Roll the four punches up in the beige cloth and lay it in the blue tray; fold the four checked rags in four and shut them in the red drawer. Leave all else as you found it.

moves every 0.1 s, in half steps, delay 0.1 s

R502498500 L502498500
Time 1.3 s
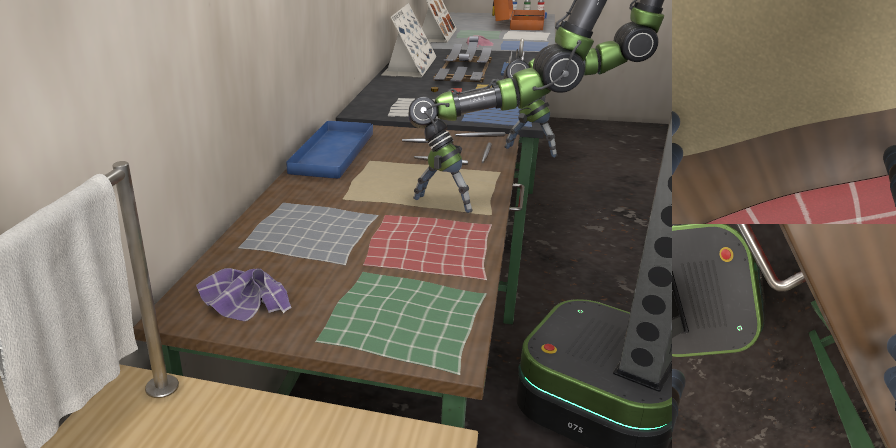C527 R648679732500600500423500563126t500425646i512574647m488574647e717600736 L566679638500600500577500437126t500575645i512426647m488426647e634597649

R504496499500500502500 L504496501500504500500
R504490501503500504500 L506490501500510500500
R508484503507500509500 L508484503500522500500
R511476507510500513500 L511476505500532500500
R518472510512500514500 L513472508500540500500
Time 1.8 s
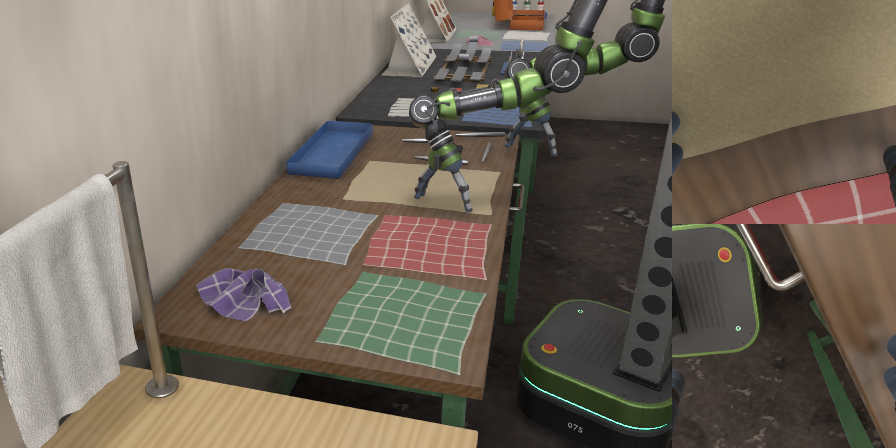C527 R648678732499600501423498563126t500425646i512574647m488574647e719601736 L566678638500600500575500433126t500575645i512426647m488426647e636597649

R520470515512500516500 L515470508500544502500
R523470519512500516500 L517468508500544502500
R525472521515500518500 L517468508500544500500
R525474523512500516500 L517468508500546500500
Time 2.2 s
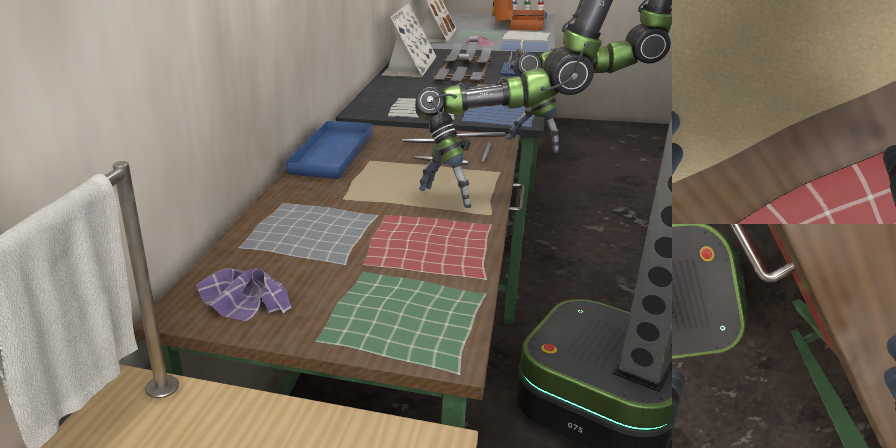C527 R650674734491599507423488563126t500425646i512574647m488574647e727601735 L568674639500600500559500419126t500575645i512426647m488426647e642599650

R530478526510500513500 L517470508500546500500
R530478530507500509500 L519470507500546500500
R533480536507500507500 L519470505500546500500
R538480541 L521470505498546500500
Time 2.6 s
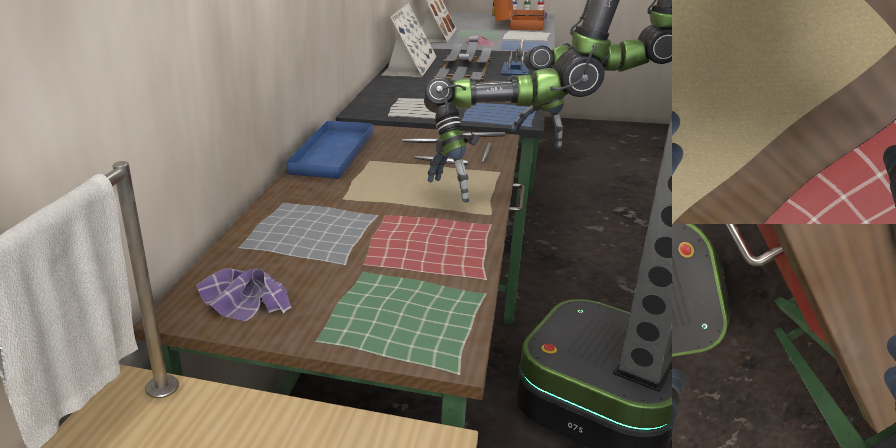C527 R654670738483598513424479562126t500425646i512574647m488574647e735602735 L570670640500600500538500407126t500575645i512426647m488426647e648600650

R543480545505500505500 L521470505498546500500
R545480550505500505500 L521470505500546502500
R550482556505500505500 L521470505500544502500
R553482561505500505500 L523470505500544500500
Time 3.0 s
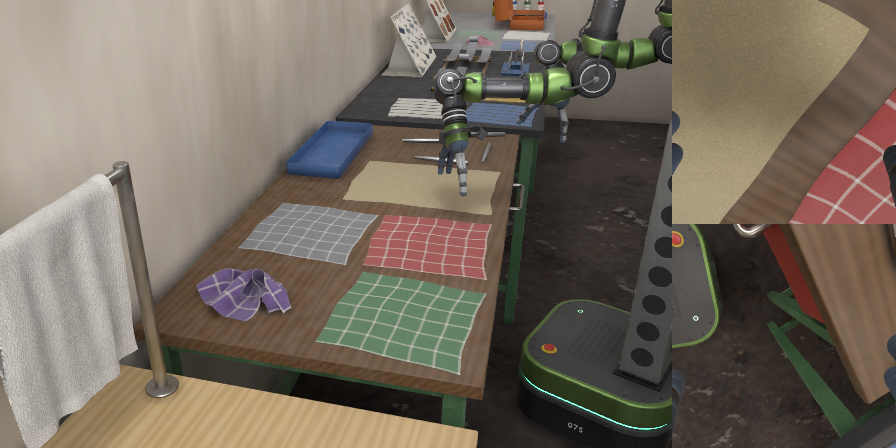C527 R659667745480597515425475561126t500425646i512574647m488574647e742601733 L573665641500600500514500401126t500575645i512426647m488426647e655601650

R557484565507500505500 L523470505500546500500
R560484570507500505500 L523470505500546500500
R563484574507500505500 L525472505500546500500
R568486579505500505500 L525472505500546500500
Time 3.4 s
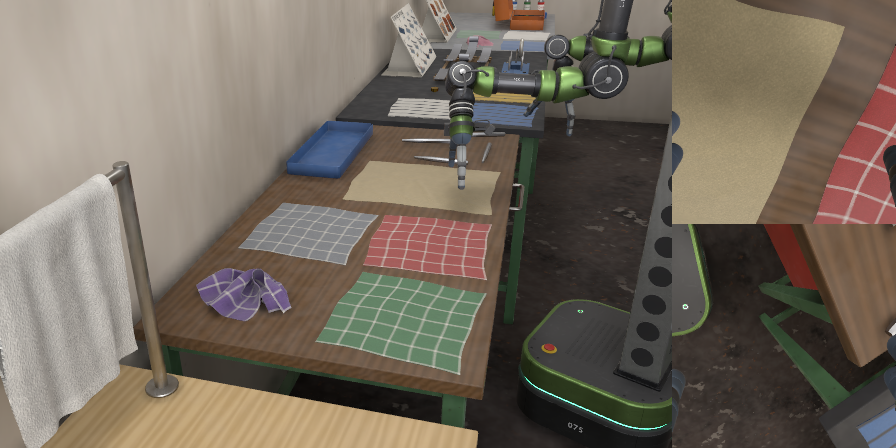C527 R667665754477596518426471561126t500425646i512574647m488574647e749600730 L576661642500600500490500400126t500575645i512426647m488426647e663602649

R572486583505502505500 L527472502500546500500
R575488589507502505500 L527470502500546502500
R577488592507502505500 L527470502500546502500
R580490596507500505500 L527472502500544502500
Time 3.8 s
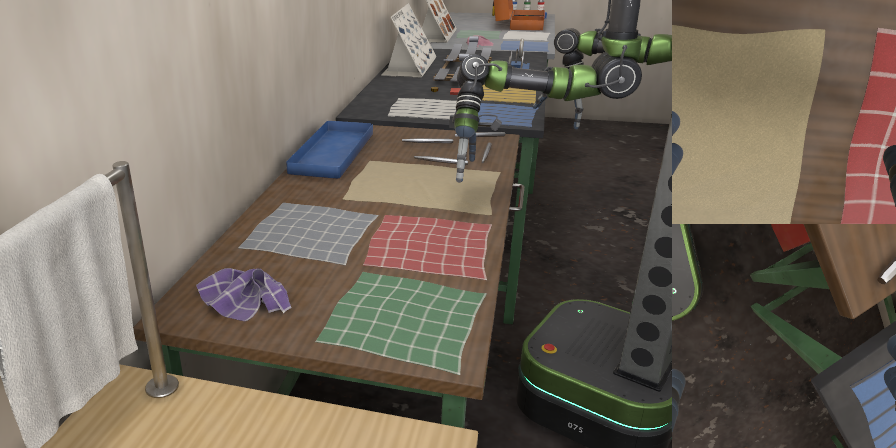C527 R677662767475595519427468560126t500425646i512574647m488574647e753599724 L579657643500600500467500406126t500575645i512426647m488426647e670602648

R583492600507500505500 L529472502500544500500
R578494594 L525474503500540500500
R568496581505500503500 L522478501500534500500
R548498558504500501500 L516486502500524500500
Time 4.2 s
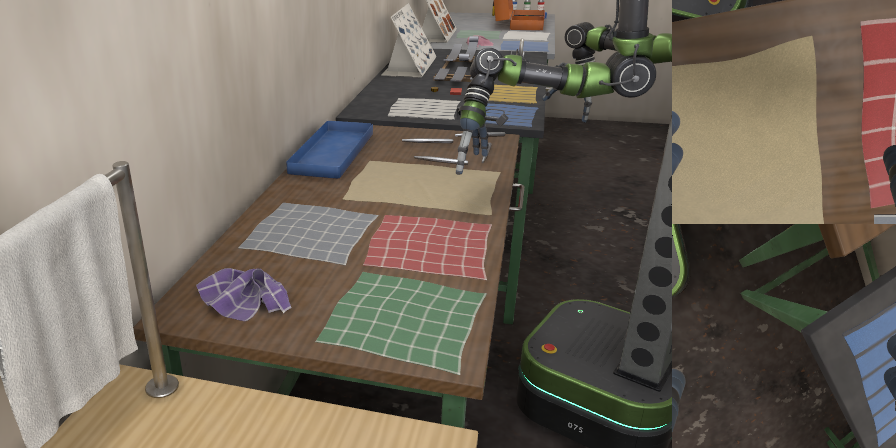C527 R689661782471593522428464559126t500425646i512574647m488574647e751599717 L583652643500600500446500416126t500575645i512426647m488426647e678601648

R529498534
L504496499500508500500
L502498500
hold
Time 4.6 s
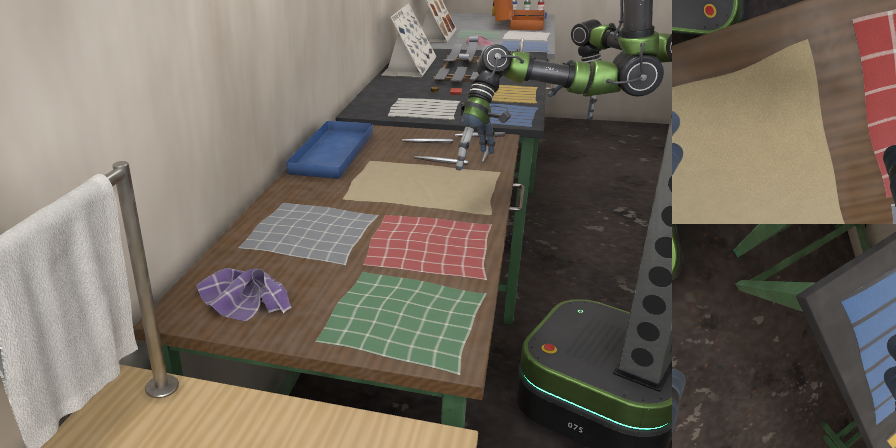C527 R695661789471593523428463559126t500425646i512574647m488574647e747599715 L585651644500600500437500422126t500575645i512426647m488426647e681600647

R502500500
hold
R502500500
hold
L504500499
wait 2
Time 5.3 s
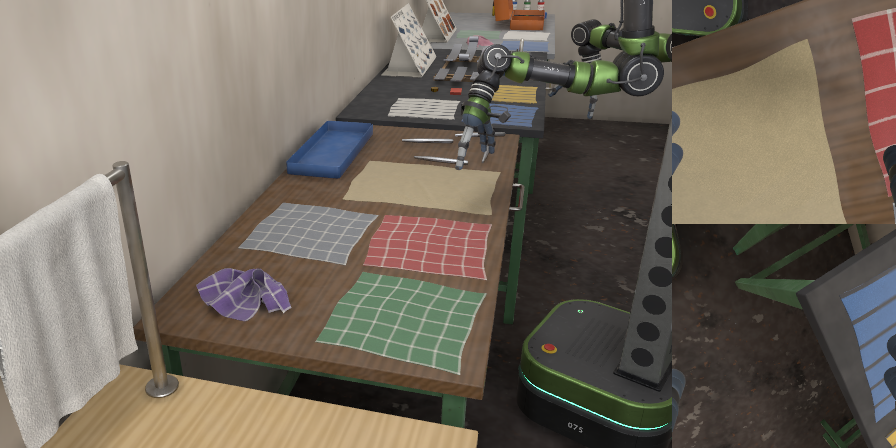C527 R695661789471593524428463559126t500425646i512574647m488574647e747599715 L585651644500600500436500423126t500575645i512426647m488426647e682600647

hold
hold
B501504504
B504513515
B507527531
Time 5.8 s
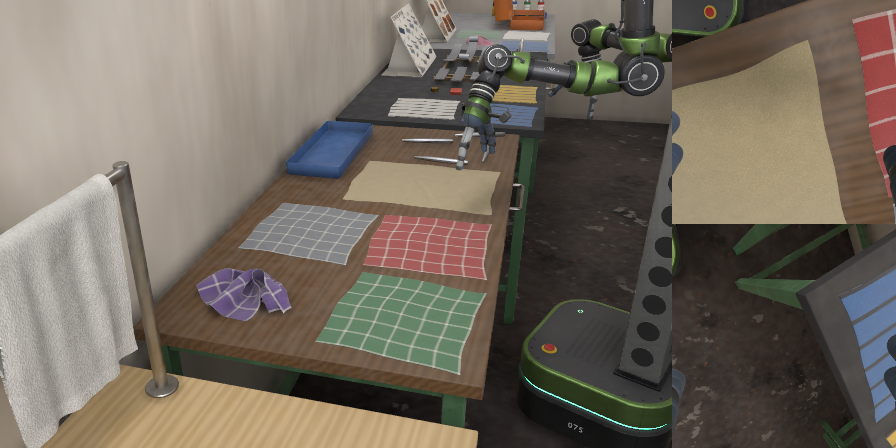C527 R695661789471593523428463558126t500425646i512574647m488574647e747599715 L585651643500600500437500423126t500575645i512426647m488426647e681600647

B510540545
L489506489 B512551557
B513559565
B514563569
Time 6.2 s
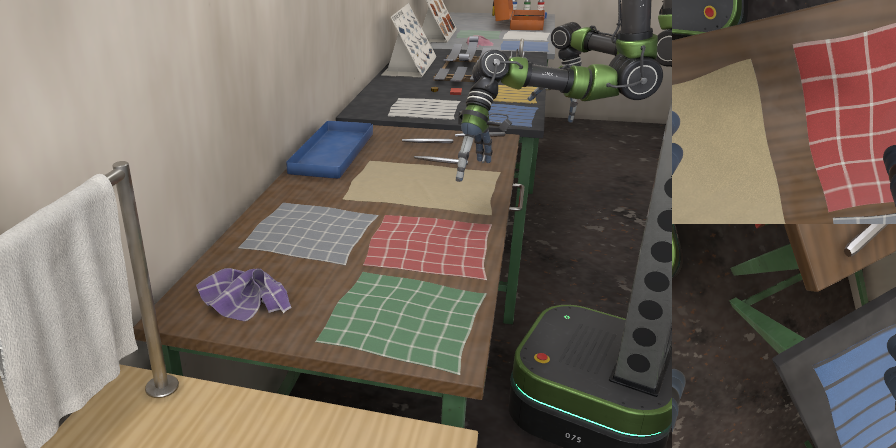C527 R671661777468593520422462550126t500425646i512574647m488574647e731599710 L579650620500600500446500416126t500575645i512426647m488426647e673600634

B514562569
B513557565
B511550557
B509540545
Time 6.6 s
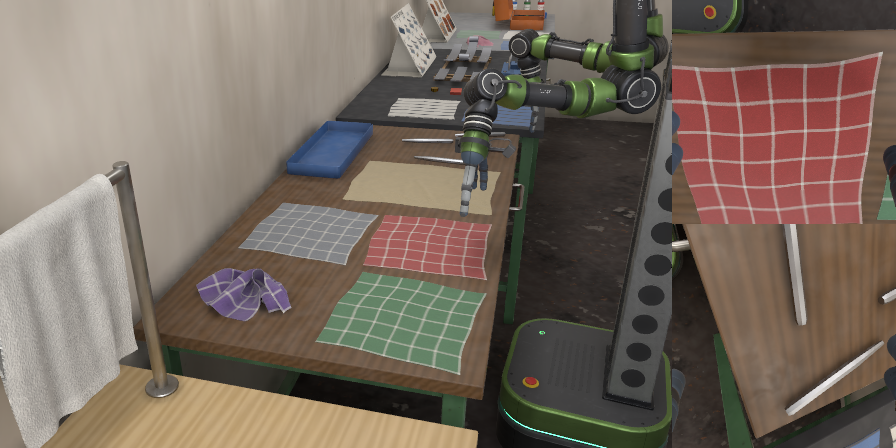C527 R632661749465593514413463534126t500425646i512574647m488574647e705599695 L572651577501600500463501407126t500575645i512426647m488426647e663600611

B506527531
B503513516
hold
hold
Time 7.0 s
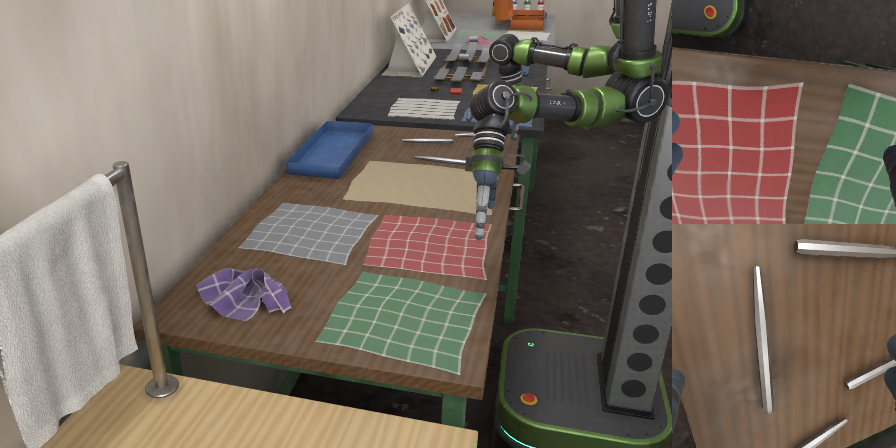C527 R616661733464593510411463525126t500425646i512574647m488574647e693599687 L573651555500600501473501404126t500575645i512426647m488426647e661600598

hold
hold
hold
hold
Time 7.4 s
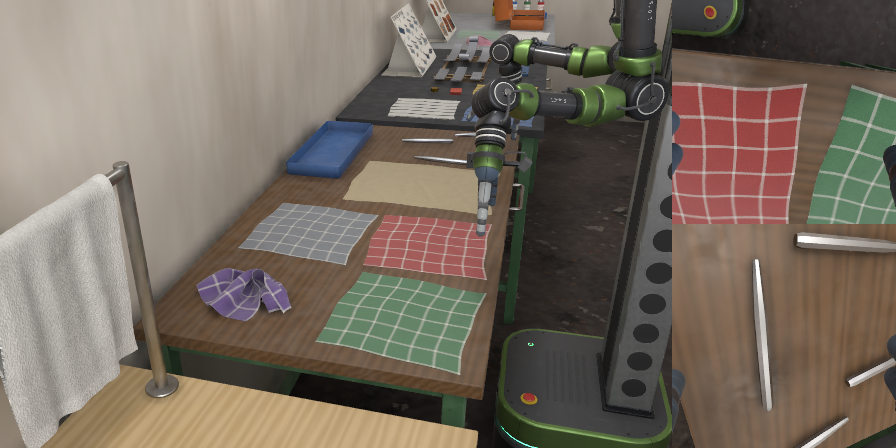C527 R617661735464593510411463525126t500425646i512574647m488574647e694599687 L574650557500600500473500404126t500575645i512426647m488426647e661600598

hold
hold
hold
E499500
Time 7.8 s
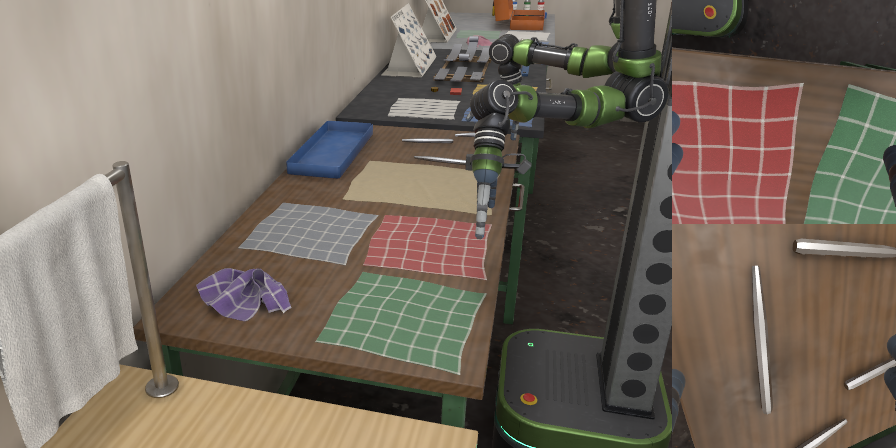C527 R616661734464593510411463525126t500425646i512574647m488574647e693599687 L573651556500600500473500404126t500575645i512426647m488426647e660600598

E486501
E459503
E426505
E401507
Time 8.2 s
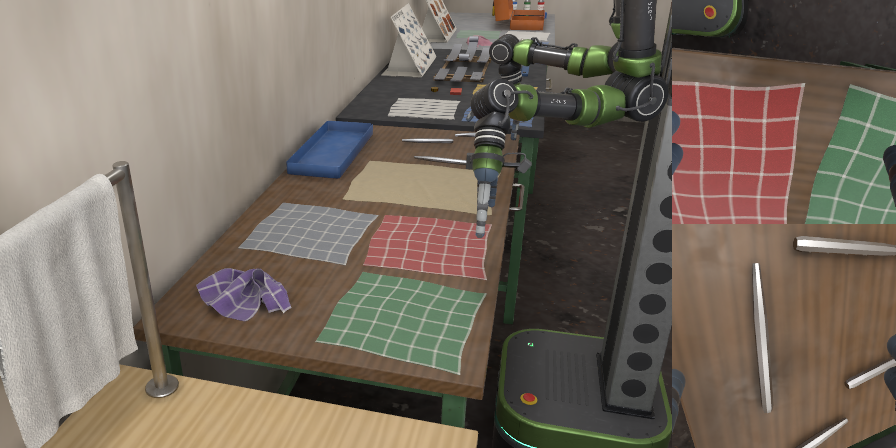C527 R616661734464593510411463525126t500425646i512574647m488574647e694599687 L574651556500600500473500404126t500575645i512426647m488426647e660600598

E395507
E411506
E443504
hold
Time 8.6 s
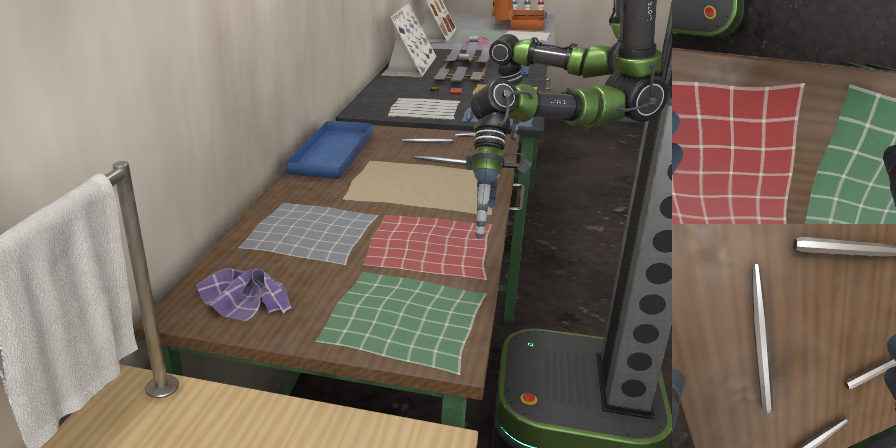C527 R616661734464593510411463525126t500425646i512574647m488574647e694599687 L574651556500600500473500404126t500575645i512426647m488426647e660600598

hold
hold
hold
hold
